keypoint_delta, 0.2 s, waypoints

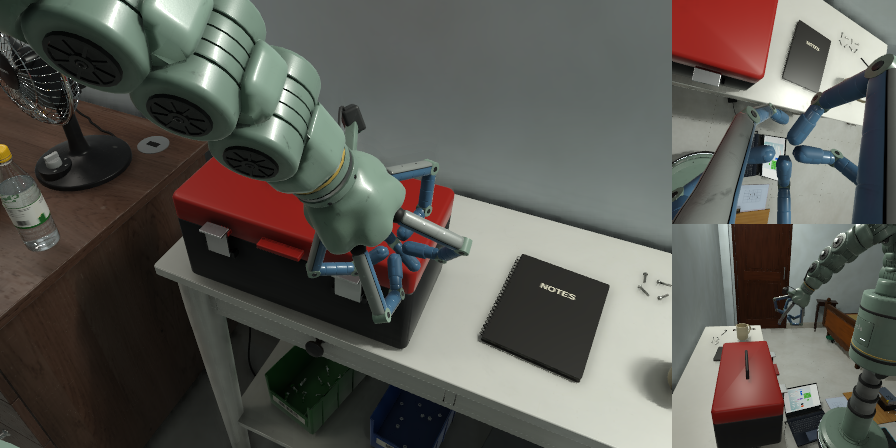R 82 444 428, 47 84 28, 46 4 -89, 9, tips 0 0 191, 15 -5 133, 9 13 133, -9 13 133, -15 -5 133. Camera 703, -1 67 75, 100 1 0

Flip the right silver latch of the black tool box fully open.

R487501509478506510491505508t500499501i500500500m500500500r500500500l500500500
